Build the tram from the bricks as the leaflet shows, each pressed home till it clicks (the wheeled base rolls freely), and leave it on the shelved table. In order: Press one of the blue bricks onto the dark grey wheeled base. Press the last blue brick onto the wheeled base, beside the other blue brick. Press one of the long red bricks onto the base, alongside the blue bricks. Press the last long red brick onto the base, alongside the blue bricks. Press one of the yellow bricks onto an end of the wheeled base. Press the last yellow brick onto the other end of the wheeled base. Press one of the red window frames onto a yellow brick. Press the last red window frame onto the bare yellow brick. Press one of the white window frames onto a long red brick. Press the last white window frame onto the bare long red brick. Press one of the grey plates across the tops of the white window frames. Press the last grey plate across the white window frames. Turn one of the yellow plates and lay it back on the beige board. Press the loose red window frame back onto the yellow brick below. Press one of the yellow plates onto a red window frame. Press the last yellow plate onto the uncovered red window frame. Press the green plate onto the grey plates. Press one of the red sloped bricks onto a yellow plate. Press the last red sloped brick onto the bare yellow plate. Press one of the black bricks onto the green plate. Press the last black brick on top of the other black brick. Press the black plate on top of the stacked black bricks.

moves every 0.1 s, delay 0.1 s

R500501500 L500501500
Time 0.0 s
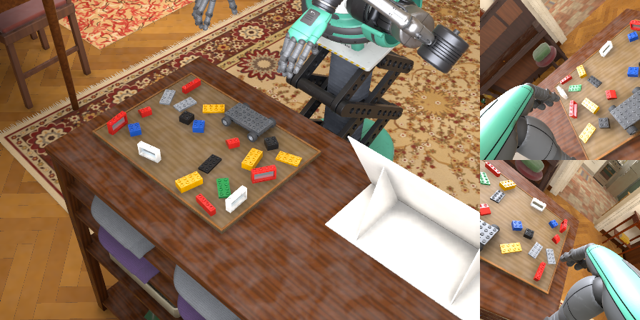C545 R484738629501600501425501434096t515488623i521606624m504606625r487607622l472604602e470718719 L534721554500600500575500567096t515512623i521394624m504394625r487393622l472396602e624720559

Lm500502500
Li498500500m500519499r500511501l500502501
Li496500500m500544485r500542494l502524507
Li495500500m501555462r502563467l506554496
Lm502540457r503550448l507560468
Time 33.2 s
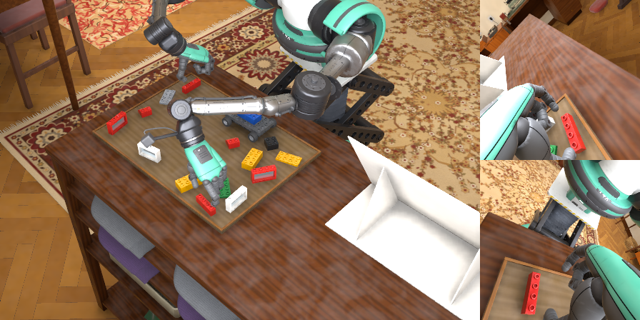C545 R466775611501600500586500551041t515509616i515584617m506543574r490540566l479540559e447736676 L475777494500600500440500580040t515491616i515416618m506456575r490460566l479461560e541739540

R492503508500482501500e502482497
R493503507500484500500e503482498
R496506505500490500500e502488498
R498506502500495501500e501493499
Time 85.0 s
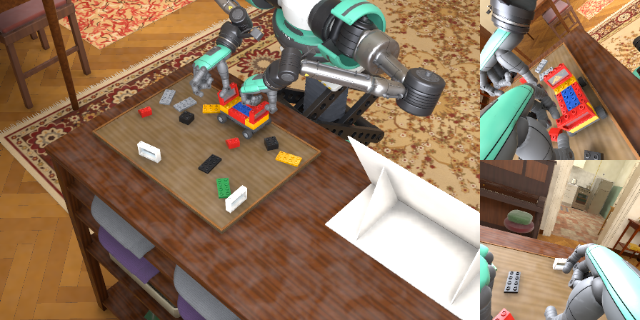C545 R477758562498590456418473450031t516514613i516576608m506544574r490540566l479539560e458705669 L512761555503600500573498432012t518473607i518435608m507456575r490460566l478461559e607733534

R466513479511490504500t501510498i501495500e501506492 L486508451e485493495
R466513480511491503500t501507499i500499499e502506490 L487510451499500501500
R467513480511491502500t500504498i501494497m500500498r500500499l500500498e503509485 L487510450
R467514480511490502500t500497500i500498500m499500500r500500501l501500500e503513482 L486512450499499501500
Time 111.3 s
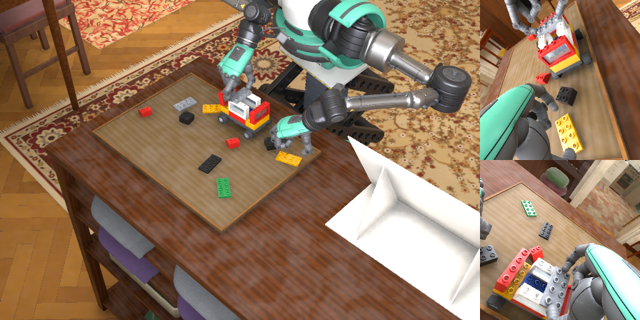C545 R499765575506600495431501427035t516513612i516581613m507545563r490543556l478542551e457715661 L531780537500600500589500455040t515491616i515415617m506457574r490459566l478461559e630743549

R499512501501499499500
R500513500
R500512500
R500509501
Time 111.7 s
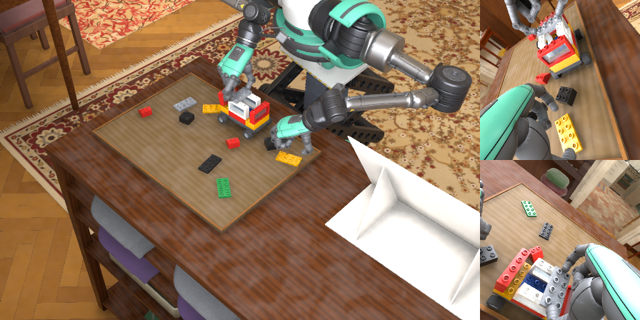C545 R498765575507600495432501427036t516512612i516581613m507545563r490543556l478542551e456715661 L531780537500600500589500455040t515491616i515415617m506457574r490459566l478461559e630743549

R500506501
R500505500
hold
hold
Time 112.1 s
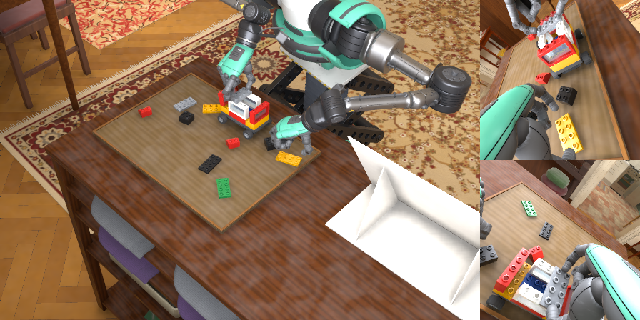C545 R498765575507600495432501427036t516512612i516581613m507545563r490543556l478542551e456715661 L531780537500600500589500455040t515491616i515415617m506457574r490459566l478461559e630743549

R500503501t501521496i502480495
R500501501t500508499i500492499
Rt500499501i500500501
R501500500
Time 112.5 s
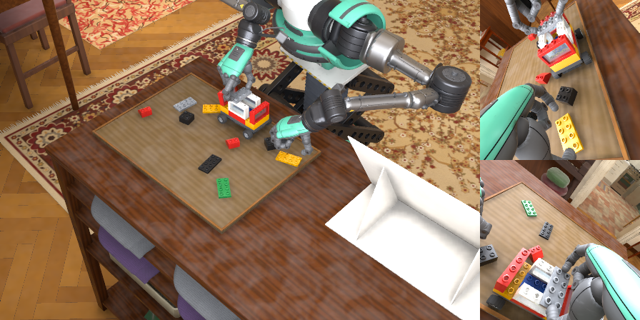C545 R498765575507600496432501427036t516512612i516581613m507545563r490543556l478542551e456715661 L531780537500600500589500455040t515491616i515415617m506457574r490459566l478461559e630743549

R501498500t500499502i500501503
R500496500t500498504i500502504
R500490500t500498504i500503504m500500502r500499501l500499501
R499485501t500498502i500502501m500499506r500499504l500500503
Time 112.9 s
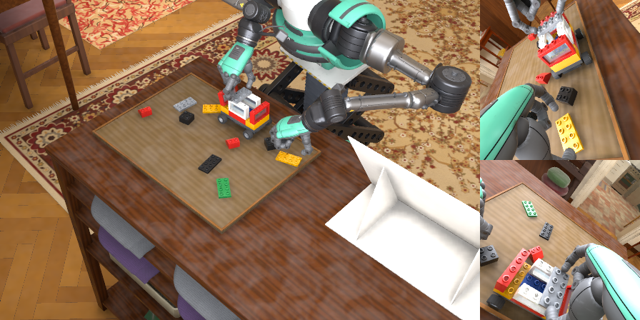C545 R498764575507600496432502427038t516511615i516582616m507545563r490543556l478542551e457715661 L531780537500600500589500455040t515491616i515415617m506457574r490459566l478461559e630743549

R492485504501501501500l500499504
R483489508501502501500t499500499m500500506r500499507l501497504
R471497513501503501500i499501500m500500506l501498504e491497522
R461506518501504502500t499500500r500499504l501499504e486502530
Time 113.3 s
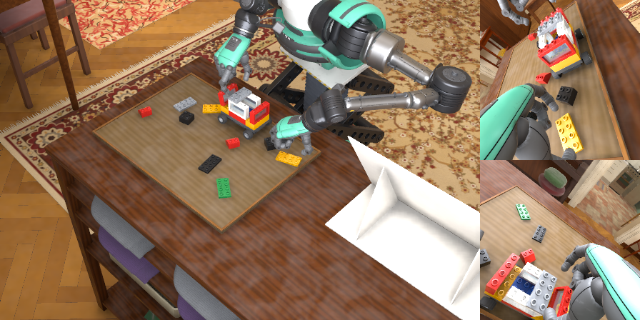C545 R495758577506600497431502428040t516509616i516584617m507544569r490541561l478540555e456713664 L531780537500600500589500455040t515491616i515415617m506457574r490459566l478461559e630743549

R458516520501504502500r500500502l500500502e485507531
R459524519501504502500l500500502
R460528518501504502500m500500501
R461528517501504502500
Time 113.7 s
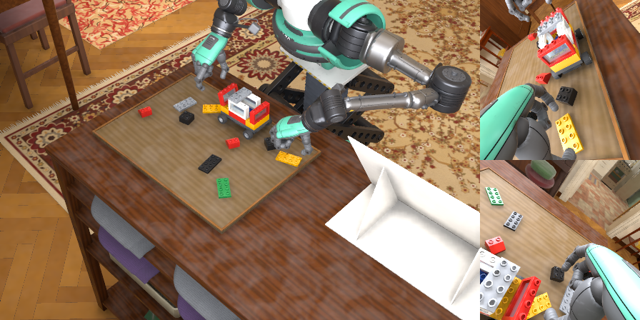C545 R477763585503600498427501432040t515509616i515585618m507544574r490540565l478539559e450716677 L531780537500600500589500455040t515491616i515415617m506457574r490459566l478461559e630743549

R462529517502504502500
R466530516502503502500e495512520
R479527510e497508514
R491521504500501501500e498506506 Le500503500
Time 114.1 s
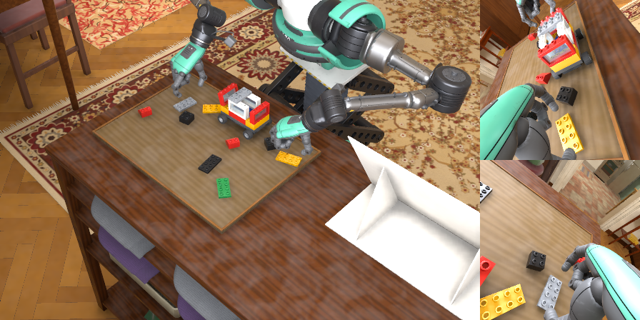C545 R461776593501600500423501436040t515509616i515585618m507544574r490540566l478539560e446723688 L531780537500600500589500455040t515491616i515415617m506457574r490459566l478461559e630743549

R497513501e499503501
hold
hold
hold
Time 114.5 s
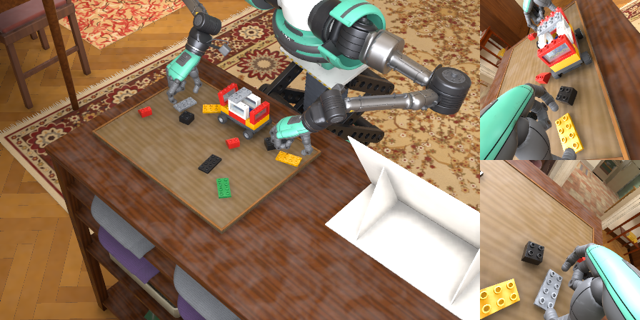C545 R459781594500600500423500437040t515509616i515585618m507544574r490540566l478539560e446725689 L531780537500600500589500455040t515491616i515415617m506457574r490459566l478461559e630744549

R499507499
R498514498
R499515499
R500512500
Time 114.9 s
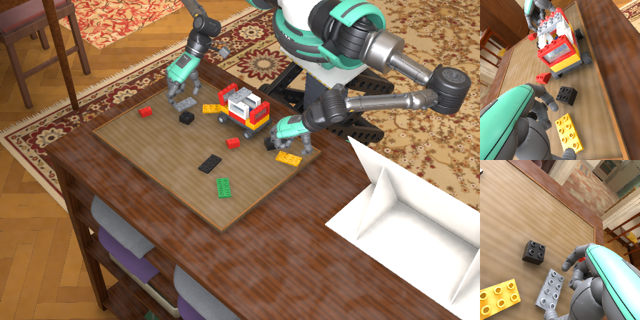C545 R458785593500600500423500437040t515509616i515585618m507544574r490540566l478539560e446727689 L531780537500600500589500455040t515491616i515415617m506457574r490459566l478461559e630744549

R501508500
R500505500t500502496i500497496
R500504500t500504493i500495493
Rt501504493i501495493
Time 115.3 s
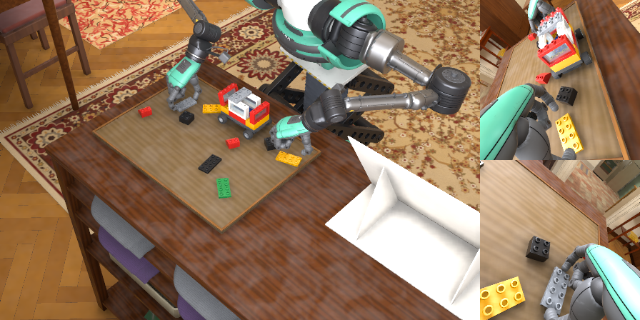C545 R458787593500600500423500437039t515510616i515584616m507544574r490540566l478539560e445728688 L531780537500600500589500455040t515491616i515415617m506457574r490459566l478461559e630744549

R500503501t500500501i500499499
Rt500503502i501496502m500500499l501500499
Rt500506502i501494502m500500497r500500497l501500497
Rt500505501i500496501
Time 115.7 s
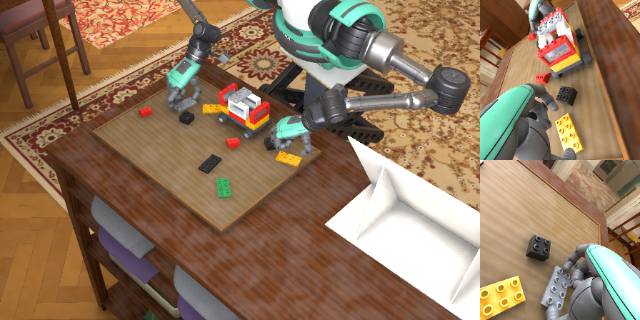C545 R458788593500600500423500437036t515512612i515581612m507544574r490540566l479539559e445729688 L531780537500600500589500455040t515491616i515415617m506457574r490459566l478461559e630744549

R500503500t500505499i500495499m500500497r500500497l500500497
Rt500506498i501494498m500500497r500500497
Rt500507498i501493498m500500497l500501498
Ri501492498m500500497r500501497l501501498
Rt500509499m500500497l501501498
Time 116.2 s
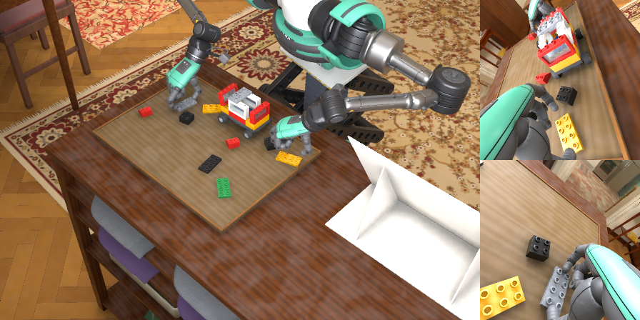C545 R458788593500600500423500437035t515512612i515581613m507544568r490541560l479540555e445729688 L531780537500600500589500455040t515491616i515415617m506457574r490459566l478461559e630744549

R500501500t500510499i501491498m500500497r500501498l500501498
R501498500
R501489500i502490498m500501497r500501498l500501498
R504478499e502486501
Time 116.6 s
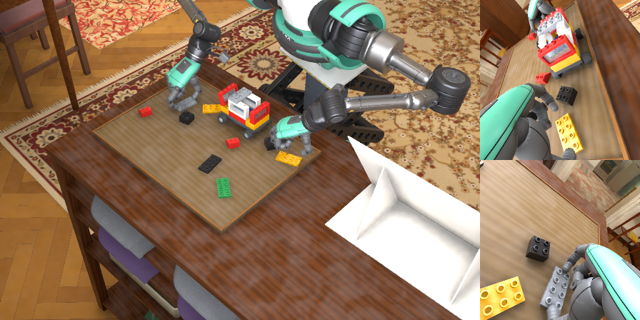C545 R458787593500600500423500437035t515512612i515581613m507544565r490541558l478541553e445728688 L531780537500600500589500455040t515491616i515415617m506457574r490459566l478461559e630744549

R513470494499499500500e504482494
R523467489500498500500t501510498i500490498r500501498e506480485
R530468486500497500500
R534470484500497500500
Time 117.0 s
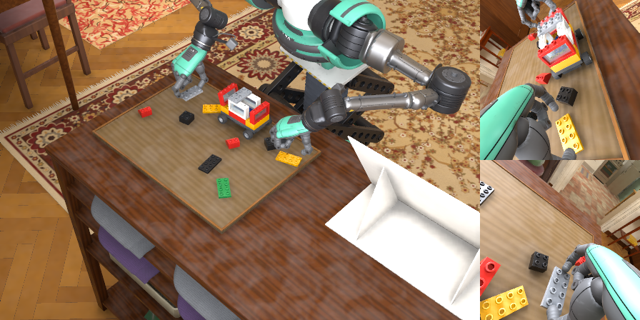C545 R465773590500600500424500435036t515512612i515581613m507545563r490542556l478542551e447722685 L531780537500600500589500455040t515491616i515415617m506457574r490459566l478461559e630744549

R534470483500497500500
R535472483500497500500
R538479482500497500500e516484470
R540488481500497500500e518485469
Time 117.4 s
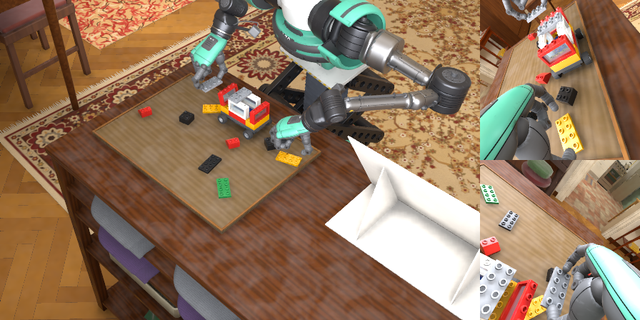C545 R480760582500600500427500432036t516512612i515581613m507545563r490543556l478542551e451715674 L531780537500600500589500455040t515491616i515415617m506457574r490459566l478461559e630744549

R541495480499497500500e520488468
R541499481499497500500e520494468
R537500482499497500500e520494472
R531502485499497500500
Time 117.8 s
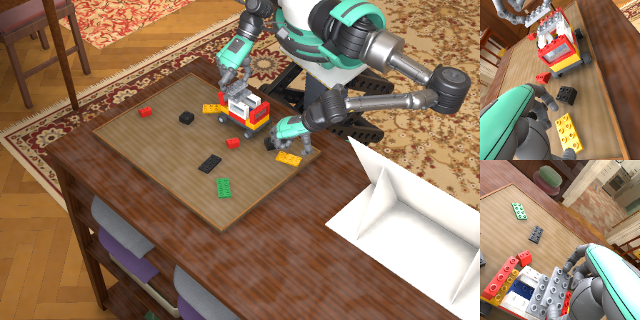C545 R498758573499600499430499428036t516512612i515581613m507545563r490543556l478542551e459711659 L531780537500600500589500455040t515491616i515415617m506457574r490459566l478461559e630744549

R519506491
R508510497
hold
hold
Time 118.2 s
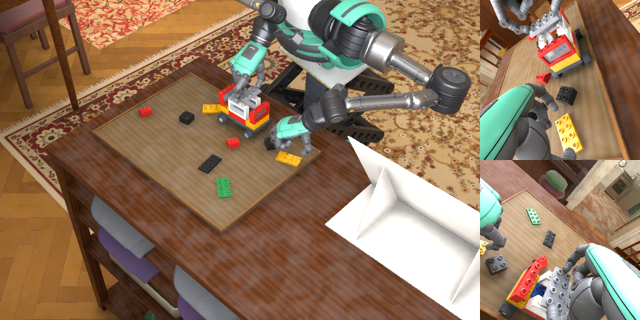C545 R505760570499600499432499427036t516512612i515581613m507545563r490543556l478542551e464711652 L531780537500600500589500455040t515491616i515415617m506457574r490459566l478461559e630744549

R500501500
hold
R500502500500500499500
R499505499500500497500
R499508498499501495500
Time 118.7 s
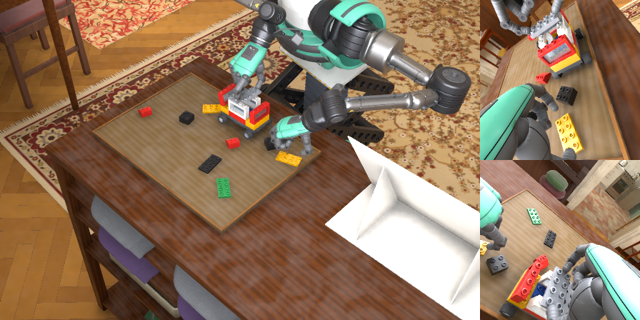C545 R505761570501600498432499427036t516512612i515581613m507545563r490543556l478542551e464711652 L531780537500600500589500455040t515491616i515415617m506457574r490459566l478461559e630744549

R499509499499501496500
R499508500
R499505501
hold
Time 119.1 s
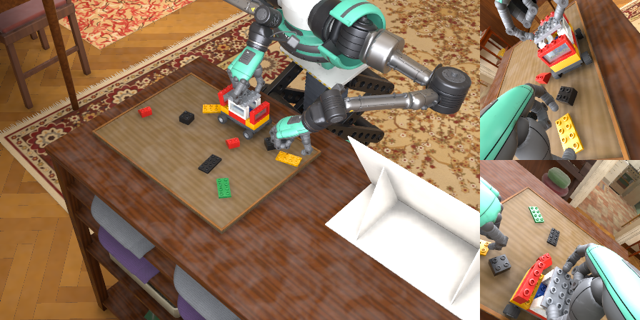C545 R504764569505600497431502428036t516512612i515581613m507545563r490543556l478542551e462714653 L531780537500600500589500455040t515491616i515415617m506457574r490459566l478461559e630744549

R500503501
R500504500
R499504500t499510499i502490498m500500499
hold
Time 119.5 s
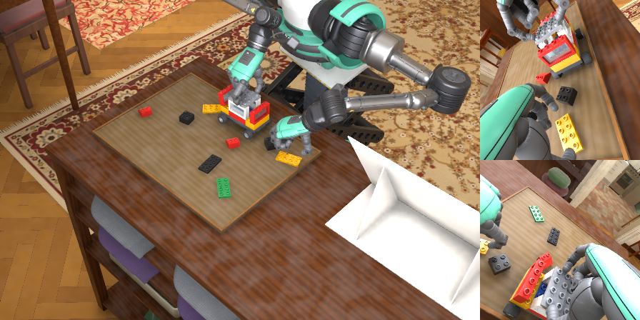C545 R504764569505600497431501428036t516512612i515581613m507545563r490543556l478542551e462714653 L531780537500600500589500455040t515491616i515415617m506457574r490459566l478461559e630744549

R500503500
R500503500
hold
hold
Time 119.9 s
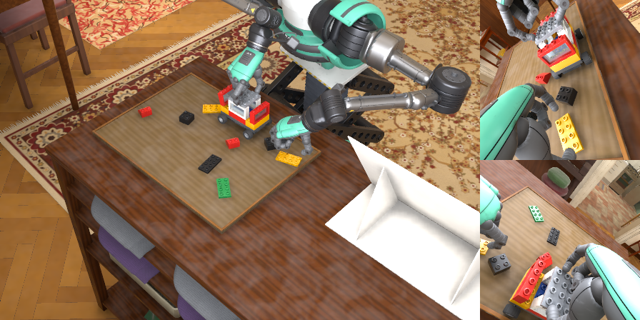C545 R504764569505600497431501428036t516512612i515581612m507545562r490543556l478542551e462714653 L531780537500600500589500455040t515491616i515415617m506457574r490459566l478461559e630744549

Rt499513497i502488497m500500501
R500504500t500521495i503480494r500500501
R500507500t500526493i504476492
R500510500i504475492r499500500
